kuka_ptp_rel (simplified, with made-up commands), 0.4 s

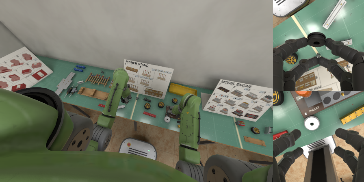R joints -1 -52 82 70 136 124 -110, 377 -193 143, 2 -1 -100, -37 -93 0, 57, tips 18 -37 147, 18 36 147, -18 37 146, -18 -37 146. L joints -2 -39 76 75 59 -147 -59, 402 187 192, 0 1 -100, 51 86 1, 26, tips 18 17 147, 18 -25 146, -18 -6 143, -18 6 144. Torso joints 819. Base. Camera 98 17 851, 50 13 -85, 26 -97 0

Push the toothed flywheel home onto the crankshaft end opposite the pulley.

R: PTP_REL {A1 -1.47, A2 2.95, A3 -4.75, A4 -3.77, A5 4.73, A6 -7.96, A7 -13.07}
R: GRIP(57.8)
L: PTP_REL {A1 -0.01, A2 0.05, A3 0.07, A4 -0.11, A5 0.04, A6 -0.05, A7 0.05}
L: GRIP(11.0)
